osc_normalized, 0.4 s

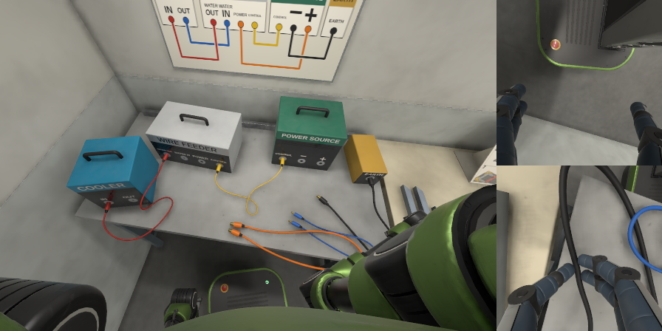R 224 -594 914, 6 1 -100, -12 99 0, 5, tips 0 -14 146, 12 7 147, -12 9 148. L 36 215 653, -1 0 -100, -100 0 1, 126, tips 0 75 145, 12 -74 147, -12 -74 147. Base. Head -7 57. Camera 99 -9 1722, 54 -6 -84, -12 -99 0

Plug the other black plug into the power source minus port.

[0.167, 0.192, 0.032, -0.003, 0.003, -0.154, 1.00, 0.000, 0.000, 0.000, 0.000, 0.000, 0.000, 0.000, 0.000, 0.000, 0.000, 0.000, 0.000, 0.000, 0.000, 0.000, -1.00, 0.000, 0.000, 0.000, 0.000, 0.000, 0.000, 0.000, 0.000, 0.000, 0.000, 0.000, 0.000, 0.000, 0.000]
